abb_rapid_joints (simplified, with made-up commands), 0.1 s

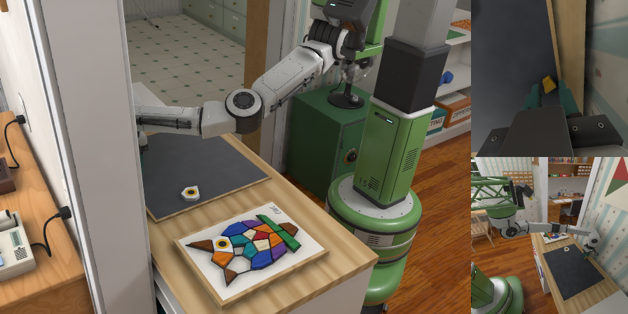R joints -17 69 75 56 -64 -90 -128, 921 -154 42, 0 0 -100, 100 3 0, 34. Torso joints 447. Base. Camera 1259 920 818, -46 -70 -55, -84 54 3
MoveAbsJ [-16.9,68.8,75.2,56.3,-64.4,-89.8,-128.3], v10, fine, tool0;
g_MoveTo 33.9;
Set_torso [447.3];
Set_base [0.0,0.0,0.0];

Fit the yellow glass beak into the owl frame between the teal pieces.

MoveAbsJ [-16.6,68.0,75.2,55.5,-63.7,-88.9,-127.8], v80, fine, tool0;
